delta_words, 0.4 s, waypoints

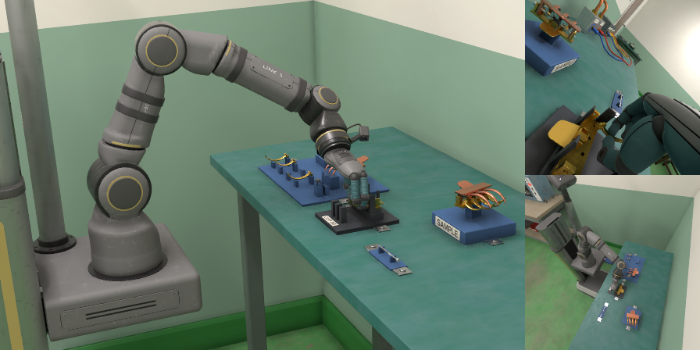R 142 570 1449, 11 97 -20, 24 -22 -95, 0, tips 15 31 90, 16 46 92, 6 36 58. Base. Camera 1399, -2 32 95, 100 5 0

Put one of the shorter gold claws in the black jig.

R right 2t500502499i500498499m500500500 B500500500
